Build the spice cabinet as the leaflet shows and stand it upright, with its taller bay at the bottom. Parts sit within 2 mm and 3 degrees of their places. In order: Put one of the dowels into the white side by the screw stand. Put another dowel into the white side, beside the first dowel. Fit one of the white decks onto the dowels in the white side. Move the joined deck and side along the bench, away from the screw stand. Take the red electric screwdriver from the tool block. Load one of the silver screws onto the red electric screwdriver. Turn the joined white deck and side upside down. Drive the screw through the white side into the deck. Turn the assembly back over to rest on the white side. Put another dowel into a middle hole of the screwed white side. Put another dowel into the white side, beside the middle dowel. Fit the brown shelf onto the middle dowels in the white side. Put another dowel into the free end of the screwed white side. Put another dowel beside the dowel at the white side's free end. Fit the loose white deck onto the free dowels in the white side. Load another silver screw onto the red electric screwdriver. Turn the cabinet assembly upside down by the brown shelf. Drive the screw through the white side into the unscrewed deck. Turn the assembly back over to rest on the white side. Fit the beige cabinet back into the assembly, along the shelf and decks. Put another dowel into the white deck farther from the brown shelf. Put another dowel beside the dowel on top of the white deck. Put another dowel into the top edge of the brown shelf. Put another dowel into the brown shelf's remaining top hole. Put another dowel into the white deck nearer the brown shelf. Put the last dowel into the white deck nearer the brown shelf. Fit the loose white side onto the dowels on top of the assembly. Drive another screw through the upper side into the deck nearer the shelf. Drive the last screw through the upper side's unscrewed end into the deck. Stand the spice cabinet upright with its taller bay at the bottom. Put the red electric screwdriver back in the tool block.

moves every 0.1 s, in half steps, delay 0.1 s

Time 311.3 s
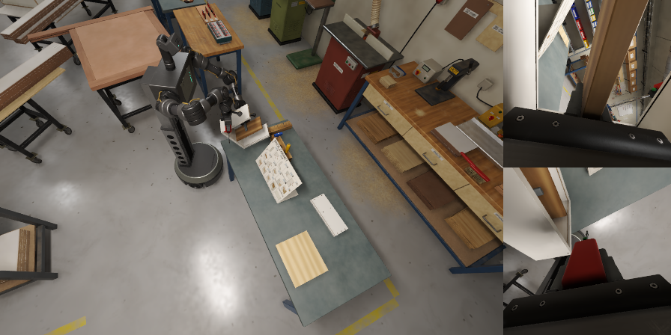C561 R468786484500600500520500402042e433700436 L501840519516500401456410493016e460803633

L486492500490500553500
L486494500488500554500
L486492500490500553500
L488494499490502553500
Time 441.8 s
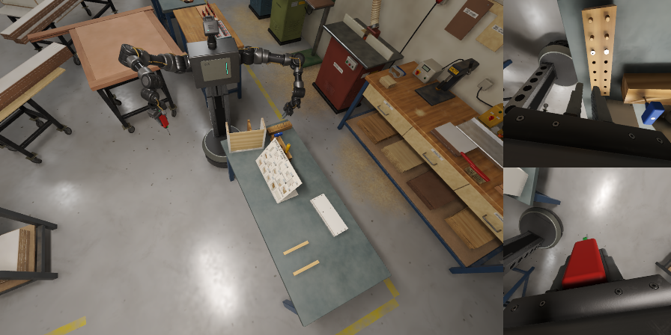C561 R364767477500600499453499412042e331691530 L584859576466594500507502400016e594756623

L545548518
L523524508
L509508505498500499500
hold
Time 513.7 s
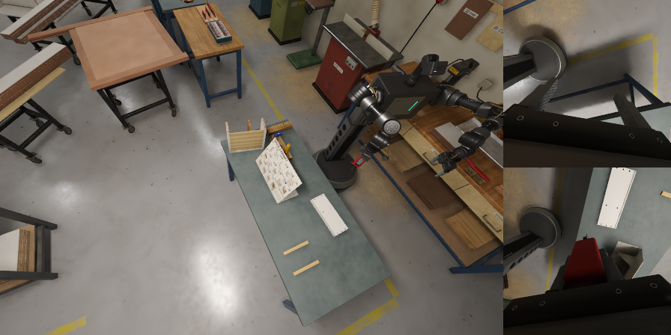C561 R671768411500600499438499421042e647691470 L814798414501600501487501401099e858710453

R500496504 L502498504 B529499475
B526500478
B522500481
B519500484
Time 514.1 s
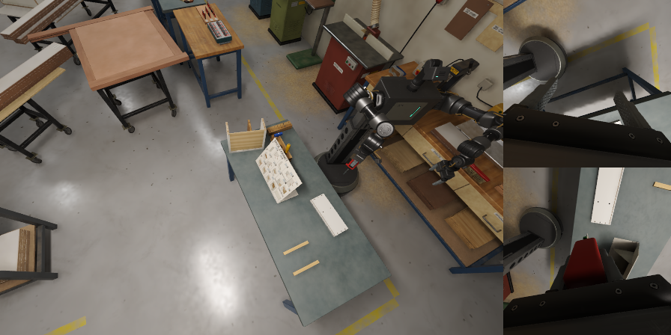C561 R661768407500600499433499426042e643691467 L805798399501600501480501402099e852710437

R504496502 L504498504 B516500485
B512500488
B508500490
B505500493
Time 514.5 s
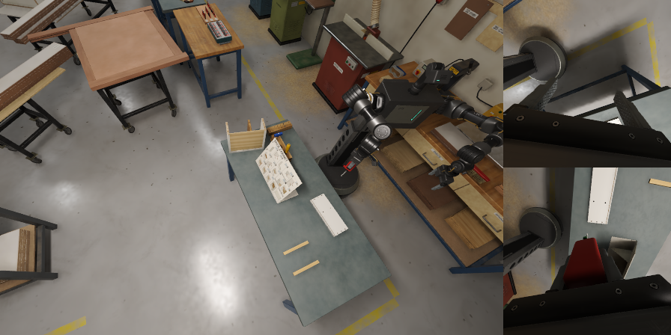C561 R658768405500600499431499428042e641691465 L801798394501600501477501403099e849710429

hold
hold
hold
B501500499
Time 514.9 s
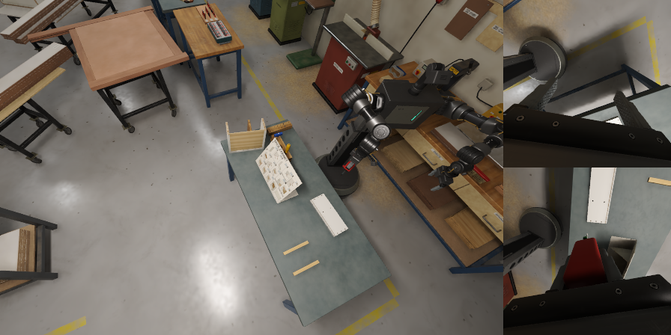C561 R658768405500600499431499428042e641691465 L801798394501600501477501403099e848710427

B504500493
B509500483
B514500470
R496500498 B520499460
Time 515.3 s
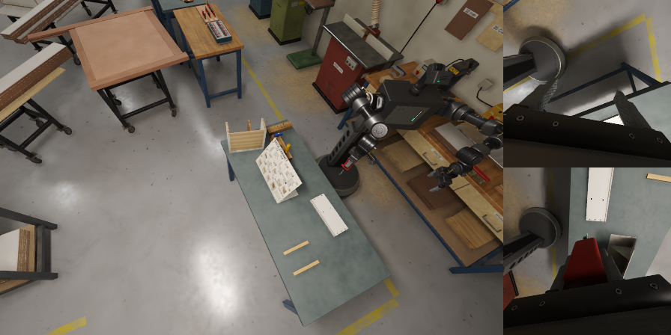C561 R652767408499600499427499431042e638691468 L795798389500600500472500404099e844710421

R494500498 L494500496 B525499450
R494500501 L494500499 B529499442
B532498436
R500498502 B536498427
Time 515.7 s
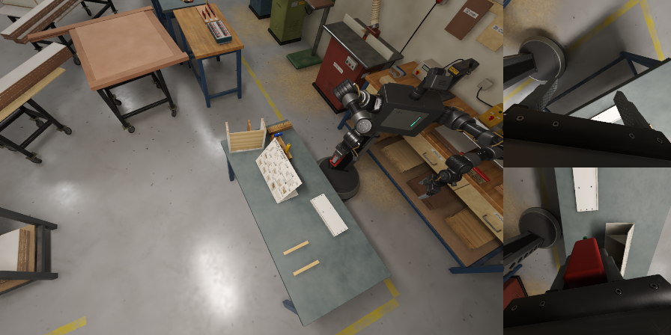C561 R629768418499600499416499446042e628691479 L765798373501600500454501411099e823710398

B539497421
B540497420
R496500501 L496500501 B540497417
L496500502 B540497419
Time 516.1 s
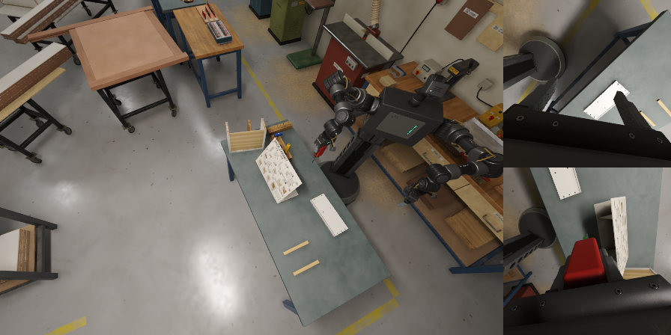C561 R607768433499600500407499464042e617691495 L731798361501600500437501422099e789710372

B539497419
B537497423
B534497429
B531498436
